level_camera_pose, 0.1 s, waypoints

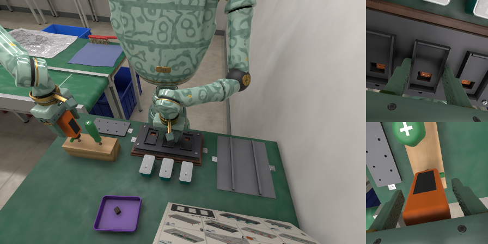R -373 470 365, -1 100 0, -13 0 -99, 75. L -26 575 395, -1 100 1, -99 -1 15, 48. Base. Camera 636, 4 76 64, 100 -5 0
R407617341499600500487500401075 L493644349499600501401499515048 B500500500

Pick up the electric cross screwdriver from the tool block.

R406618341499600500488500401075 L493644349499600501401499515038
